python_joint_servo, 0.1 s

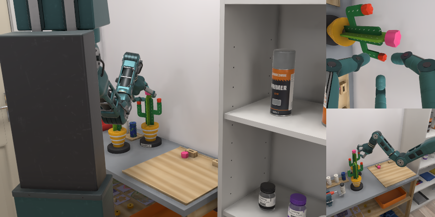R joints 6 39 93 14 -108 50, 690 -82 272, 72 -35 -59, 20 -71 67, 42, tips 0 -29 152, 25 15 153, -26 15 152. Torso joints 713. Base. Camera -955 -390 724, 94 14 -30, 13 -99 -3
arm.servo_j([0.109, 0.685, 1.629, 0.245, -1.880, 0.879])
arm.gripper.move(0.042)
arm.move_thumb(0.000, -0.029, 0.152)
arm.move_index(0.025, 0.015, 0.153)
arm.move_middle(-0.026, 0.015, 0.152)
torso.move(0.713)
base.move(0.000, 0.000, 0.000)

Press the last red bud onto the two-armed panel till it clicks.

arm.servo_j([0.134, 0.664, 1.627, 0.072, -1.878, 0.638])
arm.move_thumb(0.000, -0.030, 0.152)
arm.move_index(0.026, 0.015, 0.153)
